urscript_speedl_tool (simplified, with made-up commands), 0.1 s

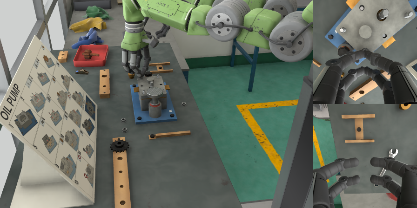R -18 496 1274, 0 100 0, -99 0 -13, 18, tips 18 -17 131, 18 17 130, -18 17 130, -18 -17 130. L -75 514 1007, 0 100 0, -60 0 -80, 0, tips 18 6 146, 18 -8 147, -18 -5 146, -18 4 146. Base. Camera 606, -1 54 84, 100 2 0

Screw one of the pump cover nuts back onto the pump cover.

right: speedl(in_tool([0.000, 0.000, 0.000, 0.00, 0.00, 0.00]), a=5)
right: rq_move(218)
right: set_thumb([0.000, 0.000, 0.000])
right: set_index([0.000, 0.000, 0.000])
right: set_middle([0.000, 0.000, 0.000])
right: set_ring([0.000, 0.000, 0.000])
left: speedl(in_tool([-0.002, -0.003, 0.000, -0.01, 0.06, 0.34]), a=5)
left: rq_move(255)
left: set_thumb([-0.002, 0.067, 0.040])
left: set_index([0.000, -0.080, 0.060])
left: set_middle([0.000, -0.079, 0.055])
left: set_ring([0.000, 0.080, 0.066])
set_base([0.000, 0.000, 0.00])
